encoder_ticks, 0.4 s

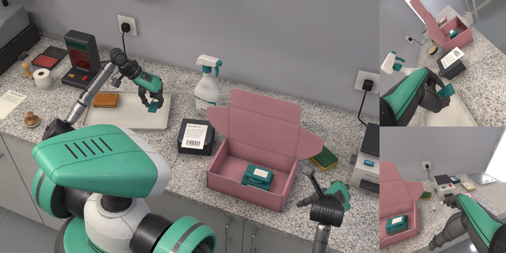R joints 0 62 48 124 80 -89 53, 421 -381 228, 25 51 -82, 91 -42 1, 96, tips 15 -12 123, 21 106 124, 4 106 125, -13 107 122, -28 104 102. L joints 57 51 -19 92 88 -98 -38, 515 290 141, 1 1 -100, -43 91 1, 13, tips 16 -27 124, 15 -67 125, 7 -45 63, -11 -43 56, -22 -42 51. Torso joints 240. Base. Camera -370 -586 1295, 54 44 -72, 59 -81 -5
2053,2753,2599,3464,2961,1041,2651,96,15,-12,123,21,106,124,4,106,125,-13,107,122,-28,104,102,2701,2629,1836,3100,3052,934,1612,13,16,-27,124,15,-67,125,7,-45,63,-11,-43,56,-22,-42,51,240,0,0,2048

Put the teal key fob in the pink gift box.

2053,2753,2599,3464,2961,1041,2651,96,15,-12,123,21,106,124,4,106,125,-13,107,122,-28,104,102,2697,2563,1788,3248,3027,956,1760,0,17,-42,120,18,-51,121,7,-45,63,-11,-43,55,-21,-41,52,240,0,0,2048
